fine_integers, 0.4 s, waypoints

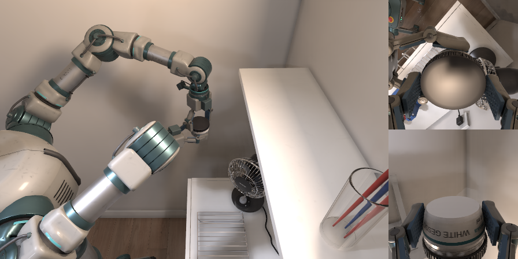R 561 116 1225, 98 14 -14, -15 99 0, 68. L 560 116 1260, 0 1 -100, 95 30 0, 75. Base. Camera 274 -533 1888, 28 68 -68, 92 -39 -2
56071,11557,122476,-1229,17103,1110,6813,55958,11637,126010,-18558,-25273,-86,7513,0,0,0

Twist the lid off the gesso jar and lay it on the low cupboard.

56034,11549,122445,-1220,17111,1118,5894,55935,11660,126145,-18600,-25241,-92,6594,12,-9,1
